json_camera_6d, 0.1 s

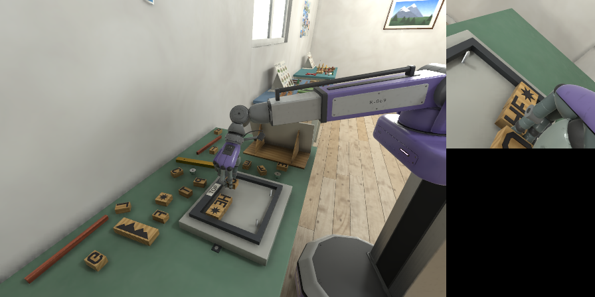R 25 116 736, 1 88 48, -46 43 -78, 26, tips 15 24 122, 24 65 123, 6 66 122, -8 29 65, -17 31 57. Base. Camera 536, -1 -88 -48
{"arm": {"position": [0.025, 0.116, 0.736], "rotation": [0.889, 0.206, -0.408, -0.457, 0.429, -0.779], "gripper": 0.026, "thumb": [0.015, 0.024, 0.122], "index": [0.024, 0.065, 0.123], "middle": [0.006, 0.066, 0.122], "ring": [-0.008, 0.029, 0.065], "little": [-0.017, 0.031, 0.057]}, "base": [0.000, 0.000, 0.000]}

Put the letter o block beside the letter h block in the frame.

{"arm": {"position": [0.025, 0.136, 0.741], "rotation": [0.874, 0.226, -0.430, -0.486, 0.429, -0.761], "gripper": 0.011, "thumb": [0.017, 0.044, 0.116], "index": [0.023, 0.054, 0.120], "middle": [0.005, 0.057, 0.119], "ring": [-0.008, 0.029, 0.063], "little": [-0.017, 0.030, 0.058]}, "base": [0.000, 0.000, 0.000]}
